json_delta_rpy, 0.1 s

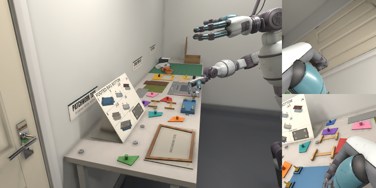R 720 -234 73, 15 77 -62, 96 -26 -9, 0, tips 21 45 153, 25 67 155, 9 54 88. L 839 366 587, 89 -45 -9, -43 -88 19, 119, tips 21 14 152, 30 -130 154, 6 -130 154. Base. Camera 1038 1205 636, 5 -93 -36, -100 -5 -1

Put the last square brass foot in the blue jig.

{"right": {"position": {"x": 0.1, "y": 2.5, "z": -2.0}}}
